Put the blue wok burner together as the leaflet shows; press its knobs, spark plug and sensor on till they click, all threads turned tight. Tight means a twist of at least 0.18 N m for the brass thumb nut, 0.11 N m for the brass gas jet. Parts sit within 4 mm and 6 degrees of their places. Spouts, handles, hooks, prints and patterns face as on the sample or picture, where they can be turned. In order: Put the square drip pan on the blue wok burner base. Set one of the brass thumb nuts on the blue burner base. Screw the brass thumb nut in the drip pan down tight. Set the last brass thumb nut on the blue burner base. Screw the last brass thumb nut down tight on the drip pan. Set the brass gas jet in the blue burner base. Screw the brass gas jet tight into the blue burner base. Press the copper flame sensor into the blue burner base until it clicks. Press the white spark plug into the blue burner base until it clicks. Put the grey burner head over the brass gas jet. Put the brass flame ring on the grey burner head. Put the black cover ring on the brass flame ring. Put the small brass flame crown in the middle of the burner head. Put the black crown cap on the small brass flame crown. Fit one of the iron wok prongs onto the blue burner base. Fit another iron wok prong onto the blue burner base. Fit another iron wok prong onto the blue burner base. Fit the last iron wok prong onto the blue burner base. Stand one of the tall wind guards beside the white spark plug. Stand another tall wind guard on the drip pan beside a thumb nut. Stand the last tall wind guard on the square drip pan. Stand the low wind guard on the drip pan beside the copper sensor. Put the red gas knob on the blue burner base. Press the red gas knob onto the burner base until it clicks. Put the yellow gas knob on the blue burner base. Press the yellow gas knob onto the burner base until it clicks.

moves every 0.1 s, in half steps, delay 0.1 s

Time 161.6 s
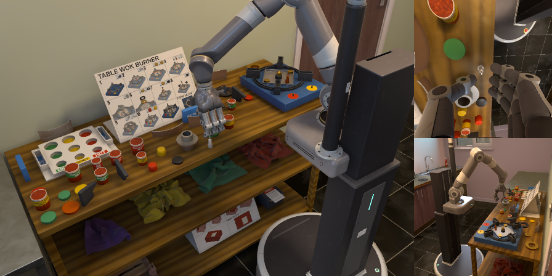C537 R497727566506599491550489414027t500474676i530524678m500524678r470524678e574602582

R499552504
R500556500499500502500
R501548498
R502536501
R502518501
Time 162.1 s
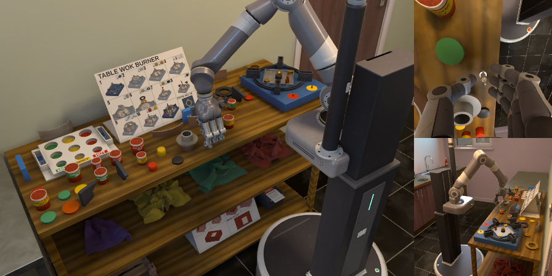C537 R497740567505599491550489414027t500474676i530524678m500524678r470524678e568607585

hold
hold
hold
hold
R500500500t500505500i500496500m500495500r500495500
hold
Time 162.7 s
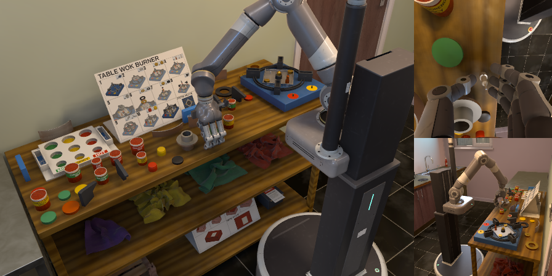C537 R497743567505599491550490414027t500474676i530524678m500524678r470524678e567608586

Rm500495500
Rt500505500i500496500m500495500r500495500
Rt500505500i500496500m500495500r500495500
Ri500496500m500495500
Rt500505500i500496500m500495500r500495500
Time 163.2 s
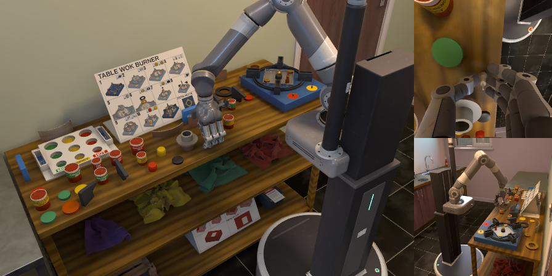C537 R497743567505599491550490414012t500481676i530518678m500516678r470516678e567608586

Rt500499500i500496500m500499499r500495500
Rt500499500i500496500m500500499r500495500
Ri500496500r500495500
Ri500496500r500495500
Ri500496500
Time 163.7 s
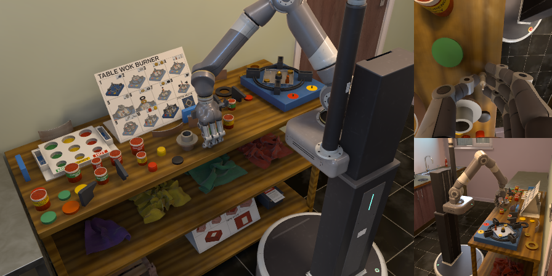C537 R497743567505599491550490414012t500481676i530512678m500516678r470510678e567608586

Ri500496500
Rt500503499i500499500m500499500
Rt500511496i500497498m500495498r500495498
Rt500517493i500494497m500491497r500492496
Rt500518492i500493497m500489496r500491496
